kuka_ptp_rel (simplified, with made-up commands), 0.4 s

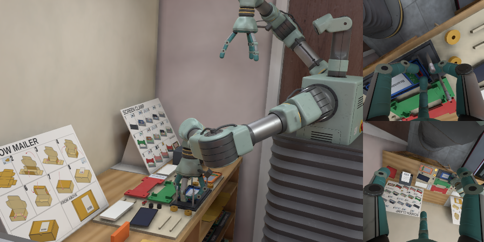R joints 132 9 -81 78 -106 143 114, 382 2 512, 0 0 -100, 0 100 0, 142, tips 0 -82 147, 71 41 147, -71 41 147. L joints 53 64 -67 118 -148 113 119, 389 356 27, -2 9 -100, -25 96 9, 22, tips 0 19 132, 16 -9 133, -16 -9 132. Torso joints 412. Base. Camera -282 1517 577, 51 -84 -20, -85 -53 6

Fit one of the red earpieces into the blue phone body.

L: PTP_REL {A1 0.19, A2 -0.02, A3 -0.38, A4 0.11, A5 0.08, A6 -0.34, A7 -1.60}
L: GRIP(19.9)
L: SET_thumb({thumb_x 0.0, thumb_y 0.1, thumb_z 0.6})
L: SET_index({index_x -0.3, index_y 0.1, index_z -0.2})
L: SET_middle({middle_x -0.1, middle_y 0.0, middle_z -0.2})
